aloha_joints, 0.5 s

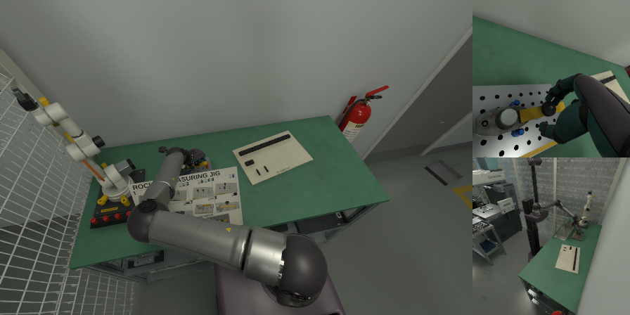R joints -62 93 -64 69 52 35 50, 640 227 90, 0 0 -100, 82 -58 0, 37, tips 15 22 124, 24 73 125, 7 74 125, -10 41 63, -22 40 57. Torso joints 909. Base. Head -11 53. Camera 16 142 927, 59 -12 -80, -20 -98 0
[-1.089, 1.617, -1.114, 1.209, 0.913, 0.611, 0.874, 0.39, 0.015, 0.022, 0.124, 0.024, 0.073, 0.125, 0.007, 0.074, 0.125, -0.010, 0.041, 0.063, -0.022, 0.040, 0.057, 0.909, 0.000, 0.000, 0.000, -0.200, 0.920]

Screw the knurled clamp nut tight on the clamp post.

[-1.077, 1.620, -1.116, 1.194, 0.910, 0.614, 0.874, 0.36, 0.014, 0.021, 0.124, 0.024, 0.071, 0.125, 0.006, 0.071, 0.125, -0.010, 0.041, 0.065, -0.022, 0.040, 0.058, 0.909, 0.000, 0.000, 0.000, -0.200, 0.919]
